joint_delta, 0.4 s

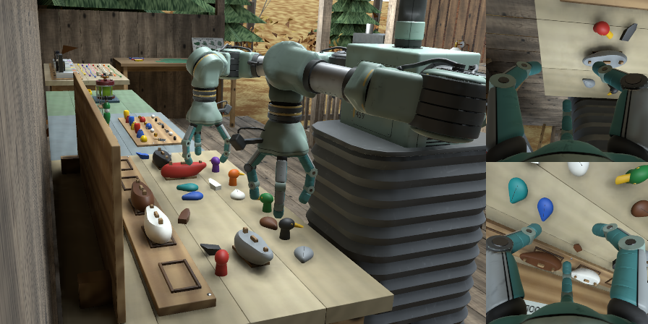R joints 88 52 -84 116 -128 115 117, 444 -240 143, 0 0 -100, 2 100 0, 87, tips 0 -52 146, 45 26 147, -44 26 147. L joints 98 46 -89 117 -120 114 -23, 438 214 184, 0 -1 -100, 56 -83 1, 88, tips 0 52 147, 45 -26 147, -45 -26 147. Torso joints 403. Base. Camera 825 993 507, -36 -89 -28, -93 36 4

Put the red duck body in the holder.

R500500500499500500500501t500500500i500500500m500500500 L500500500499500500499501t500500500i500500500m500500500 B499411500
